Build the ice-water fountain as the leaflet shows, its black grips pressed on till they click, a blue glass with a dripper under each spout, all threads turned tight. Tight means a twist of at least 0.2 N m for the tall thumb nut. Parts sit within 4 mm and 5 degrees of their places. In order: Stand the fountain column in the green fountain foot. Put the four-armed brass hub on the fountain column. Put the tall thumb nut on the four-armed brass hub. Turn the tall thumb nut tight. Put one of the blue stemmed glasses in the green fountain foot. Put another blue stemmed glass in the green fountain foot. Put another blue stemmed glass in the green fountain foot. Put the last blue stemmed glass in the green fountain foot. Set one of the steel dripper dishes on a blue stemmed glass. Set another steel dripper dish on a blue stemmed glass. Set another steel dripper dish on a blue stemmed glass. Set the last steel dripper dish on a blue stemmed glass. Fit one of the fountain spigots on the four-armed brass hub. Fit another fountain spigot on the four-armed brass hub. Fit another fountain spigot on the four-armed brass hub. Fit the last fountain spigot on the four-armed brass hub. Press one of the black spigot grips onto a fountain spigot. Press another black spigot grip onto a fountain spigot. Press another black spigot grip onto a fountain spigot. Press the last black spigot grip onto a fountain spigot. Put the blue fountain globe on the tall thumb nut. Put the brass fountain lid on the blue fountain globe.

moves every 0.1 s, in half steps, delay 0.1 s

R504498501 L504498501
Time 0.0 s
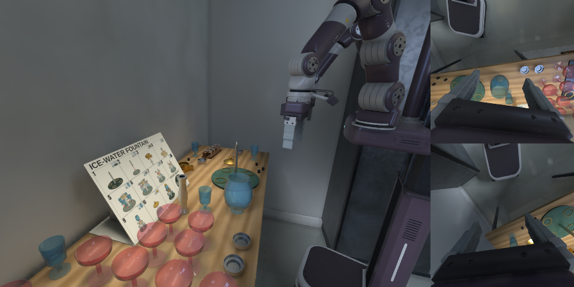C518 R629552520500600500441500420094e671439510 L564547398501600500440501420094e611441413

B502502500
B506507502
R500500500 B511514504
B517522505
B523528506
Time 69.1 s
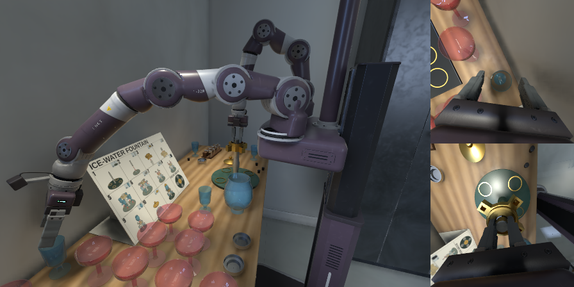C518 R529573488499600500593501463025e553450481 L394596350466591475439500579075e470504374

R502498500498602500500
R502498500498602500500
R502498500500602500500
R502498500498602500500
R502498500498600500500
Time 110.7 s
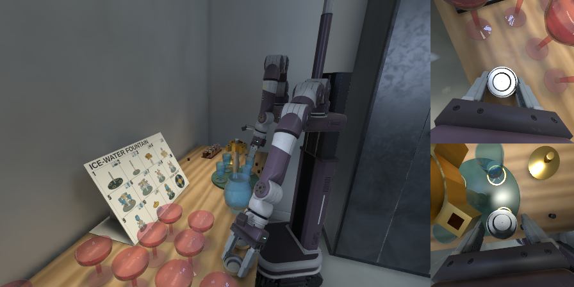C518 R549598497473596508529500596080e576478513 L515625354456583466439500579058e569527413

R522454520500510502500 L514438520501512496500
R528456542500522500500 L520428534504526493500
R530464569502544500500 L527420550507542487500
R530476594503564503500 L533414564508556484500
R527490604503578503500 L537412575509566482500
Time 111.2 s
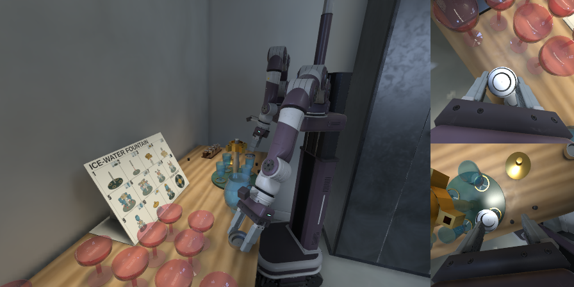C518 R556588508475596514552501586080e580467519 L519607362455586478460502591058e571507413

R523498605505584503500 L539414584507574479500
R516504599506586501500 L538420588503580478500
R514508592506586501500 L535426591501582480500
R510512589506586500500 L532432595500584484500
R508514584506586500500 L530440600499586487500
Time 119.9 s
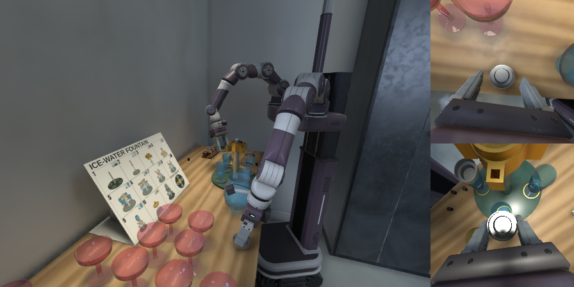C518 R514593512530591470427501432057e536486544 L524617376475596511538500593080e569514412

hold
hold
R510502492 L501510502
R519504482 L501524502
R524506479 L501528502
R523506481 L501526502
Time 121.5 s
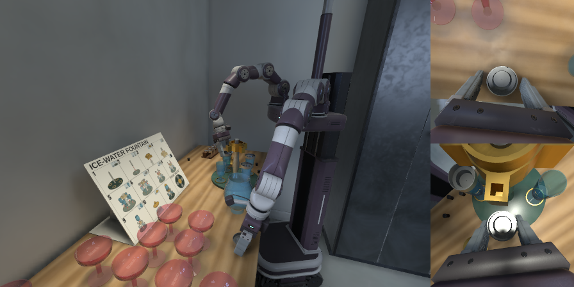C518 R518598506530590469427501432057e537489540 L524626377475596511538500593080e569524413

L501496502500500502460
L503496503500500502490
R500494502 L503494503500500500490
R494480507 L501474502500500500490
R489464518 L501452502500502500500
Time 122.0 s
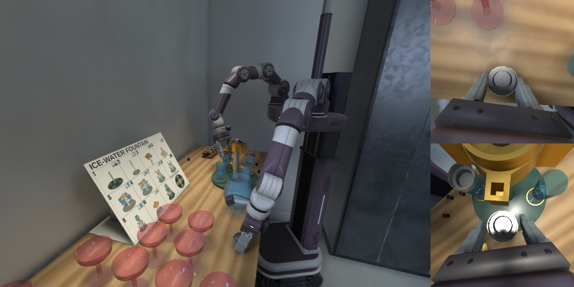C518 R519598506530590469427501432073e537489540 L524626377474596511538500593057e569523412

R482460537502498500500 L500430506500508500500
R477466558503496503500 L501414513500516500500
R471478583506490508500 L497398522500526498500
R466492601512484511500 L492388531500534498500
R463502612515482514500 L487388550500540498500
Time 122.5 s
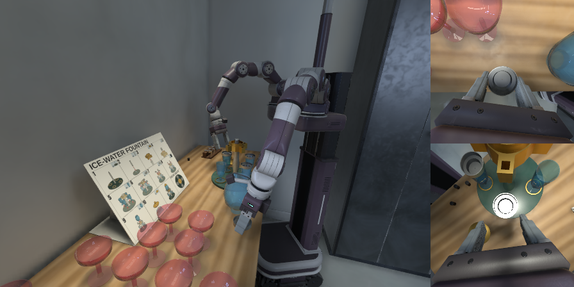C518 R512590519528592472430500429073e537482548 L523606379475596512548501588057e568503413

R460506618514478518500 L481396567502544499500
R460510618515476520500 L475414584502546499500
R462512618515476520500 L469432597502548499500
R462514618513478522500 L464450609502550499500
R460516616513478522500 L462466616500552498500
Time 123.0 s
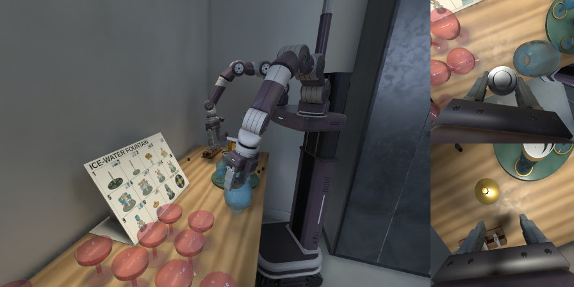C518 R501592550516598489445499417073e534481561 L517582398483596521579501561057e564480423

R464520610512480519500 L464480619500554500500
R469524599510484517500 L464490619502552500500
R476532579507490512500 L466502619502550500500
R482540555504494507500 L470514618502548500500
R493542529 L472524617502546500500
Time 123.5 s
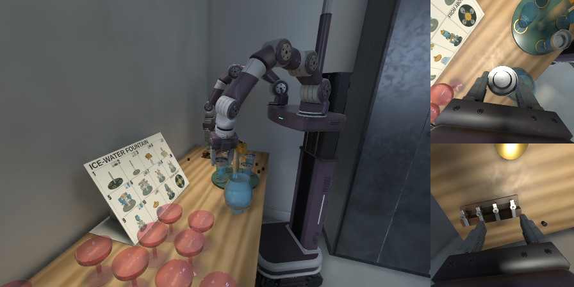C518 R492598578502600498459499409073e533485575 L507577429495596526599501517057e554475440

R499538510 L475532615500544500500
R502522500 L485538610500538500500
L495542600502532500500
L506540582501524502500
R502498500 L514538566502516500500
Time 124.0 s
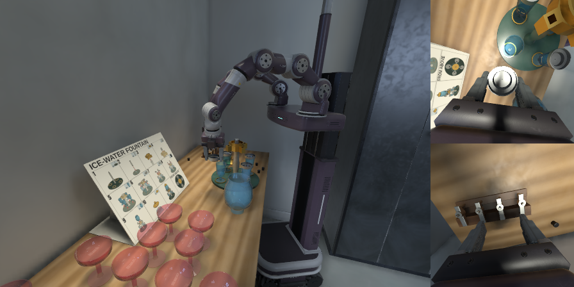C518 R490606582500600499460499408073e531492577 L501587459506596526598500479057e545481456

L519528548502508500500
L519520532
L515510516
hold
hold
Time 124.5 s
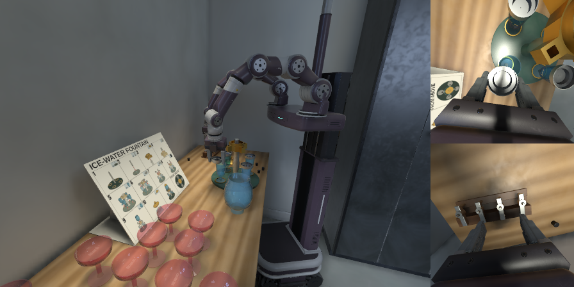C518 R490606582500600499460499408073e531492577 L505594471507596526596500472057e543484463

hold
hold
hold
R503498497 L502498499
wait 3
R502498500500500500461 L512502509
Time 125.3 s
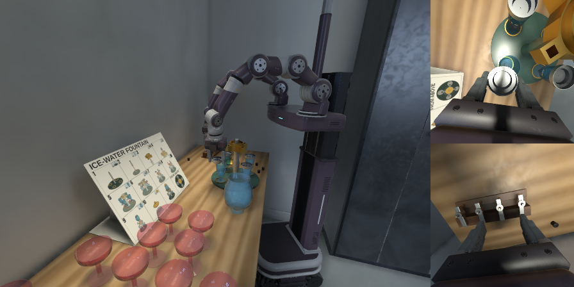C518 R491606581500600499460499408073e531492577 L505594471507596526596500472057e543484463

R502500500 L520506519
R504510499 L525506525
R507520498 L523504522
R507526498502500500500 L517508515
R504526499 L509514506
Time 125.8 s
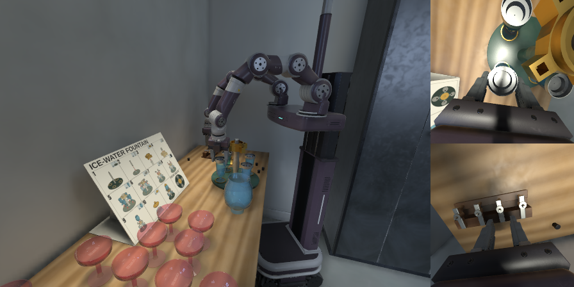C518 R491609581500600499460499408034e531494577 L509595475507596526596501472057e544482465

R502524499 L503520503
R502520499 L502520500
R502512500 L502510500
hold
hold
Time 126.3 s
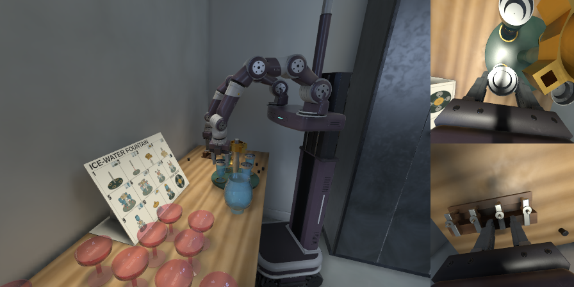C518 R491615581500600500460500408034e530500577 L510600476508596526596500471057e543486466

L502502499
R502498499500500500466 L502502499498500500516
hold
hold
hold
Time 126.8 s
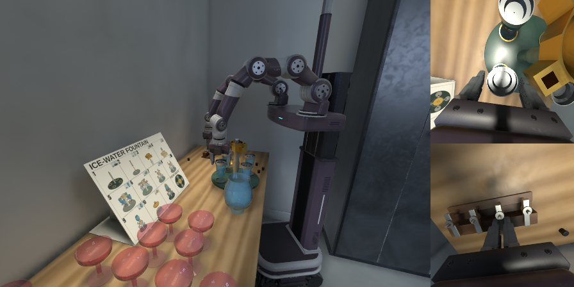C518 R491615581500600500460500408011e530500577 L510600476508596526596500472073e543486466

R502494500 L502494499
R502478500 L501478494
R500460498 L503462488
R504448491500498500500 L513452474500498502500
R509440482500492500500 L527452457498494501500
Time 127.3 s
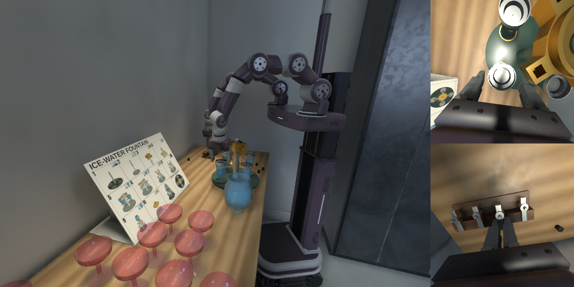C518 R491610581500600500460500408011e530496577 L510595474507596525596500472073e544482465

R515438458500476500500 L546456441496488501500
R519440435500456498500 L561462429494480500500
R525442418500438498500 L572466419492474500500
R527442410499426498500 L577468416490470499500
R527446410499420498500 L579470415488468499500
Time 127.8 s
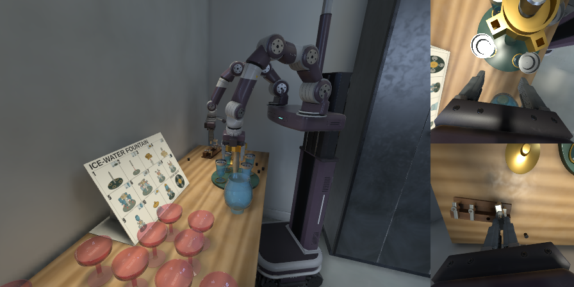C518 R496594565499600501498501400011e535480567 L525584456501598521599501489073e555468456

R526452414499416498500 L579472415486466499500
R524456415498414500500 L579474417486466497500
R523458417498414500500 L581476417486466497500
R524460420499414498500 L581476415486466497500
R523460419499414498500 L583476416487468495500
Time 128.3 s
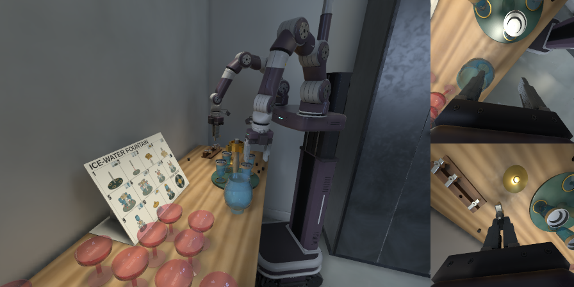C518 R502581541500600501570501429011e543469553 L546577433497599510598501521073e571457446

R523460417500416500500 L578476421487472493500
R525458416500416500500 L572478429489476493500
R526458412498414500500 L563482438493480496500
R525458407498416500500 L554484450495486497500
R525462409499426498500 L543486461495492497500
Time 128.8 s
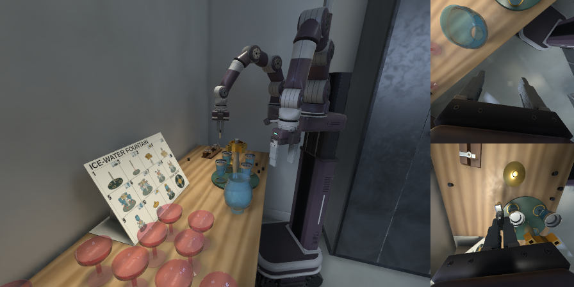C518 R509570517499600501600501502011e551463541 L565571413498600502590501543073e584452438

R524468413499438498500 L532490471
R521478425498452500500 L516494485
R518488438498466501500 L505496497
R512506460498482500500
R507516481
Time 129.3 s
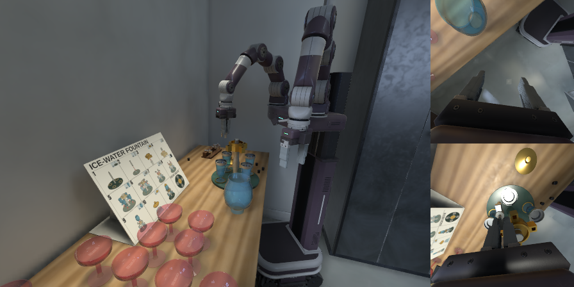C518 R515564496499600501588500547011e556463531 L570570408500600500589501545073e589451436

R503514495
hold
hold
hold
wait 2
R501498504
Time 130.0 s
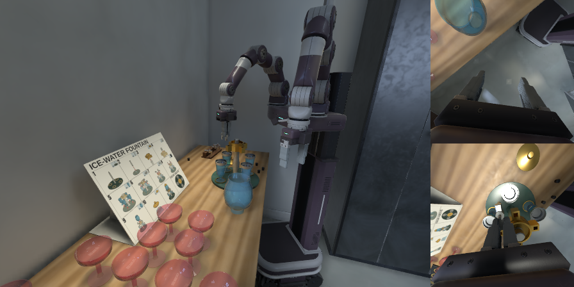C518 R515567494500600500588500547011e556465529 L570570408500600500589500545073e589451436

L503498505
hold
hold
hold
R515500508 Le504506507
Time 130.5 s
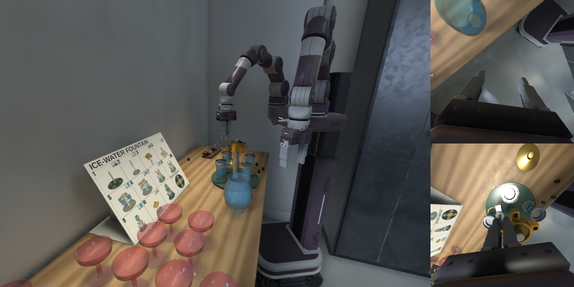C518 R515567495500600500588500547011e556465529 L570570408500600500589500545073e589451436

R527502515
R532502519
R532502519
R523506514
R514512510
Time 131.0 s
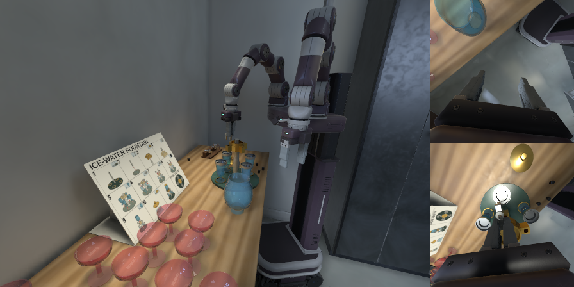C518 R522568498499600500588501547011e560462531 L570570408500600500589500545073e589451437

R507518506
R503520503
R501522502
R501522502
R503514503
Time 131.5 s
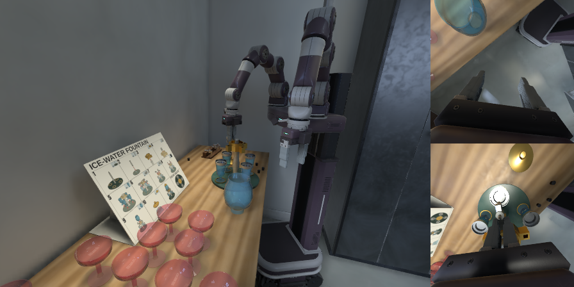C518 R523574499500600500588500547011e559465530 L570570408500600500589500545073e589451437

hold
hold
R501502502
hold
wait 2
R501504502500500500523
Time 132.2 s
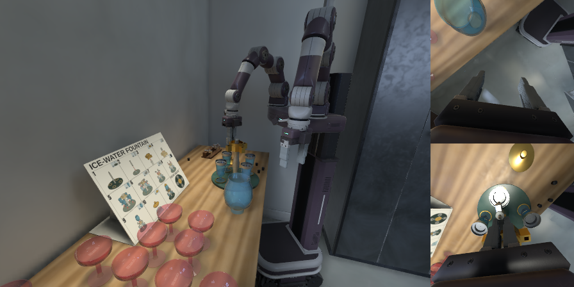C518 R523575499499600500588500547011e558466529 L570570408500600500589500545073e589451437

hold
hold
R501498502
R503486503
R503468503
